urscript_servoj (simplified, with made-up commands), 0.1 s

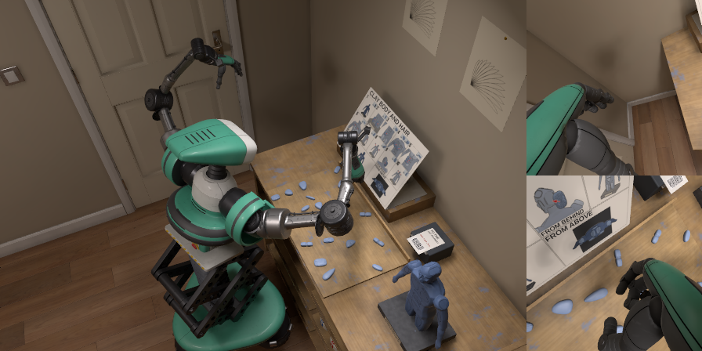R joints 138 57 -106 99 -80 100 -48, 549 -253 175, 6 50 -86, -1 -86 -51, 20, tips 16 23 106, 17 71 107, 6 44 74, -10 40 66, -21 39 60. L joints 156 68 -81 103 99 -109 37, 431 305 419, 0 0 -100, -100 0 0, 96, tips 15 12 123, 21 -106 124, 4 -106 125, -13 -107 122, -28 -104 102. Torso joints 120. Base. Camera -476 -1078 1633, 40 54 -74, 74 -66 -9
right: servoj([2.4013, 0.9933, -1.8475, 1.7228, -1.3876, 1.7367, -0.8383])
right: rq_move(202)
right: set_thumb([0.016, 0.023, 0.106])
right: set_index([0.017, 0.071, 0.107])
right: set_middle([0.006, 0.044, 0.074])
right: set_ring([-0.010, 0.040, 0.066])
right: set_little([-0.021, 0.039, 0.060])
left: servoj([2.7308, 1.1861, -1.4097, 1.7916, 1.7327, -1.8992, 0.6395])
left: rq_move(0)
left: set_thumb([0.015, 0.012, 0.123])
left: set_index([0.021, -0.106, 0.124])
left: set_middle([0.004, -0.106, 0.125])
left: set_ring([-0.013, -0.107, 0.122])
left: set_little([-0.028, -0.104, 0.102])
set_torso([0.120])
set_base([0.000, 0.000, 0.0000])

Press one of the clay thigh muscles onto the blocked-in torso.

right: servoj([2.3599, 0.9975, -1.8543, 1.6950, -1.3296, 1.7428, -0.5842])
right: set_thumb([0.016, 0.022, 0.106])
right: set_index([0.017, 0.072, 0.108])
right: set_ring([-0.010, 0.040, 0.067])
right: set_little([-0.021, 0.040, 0.060])
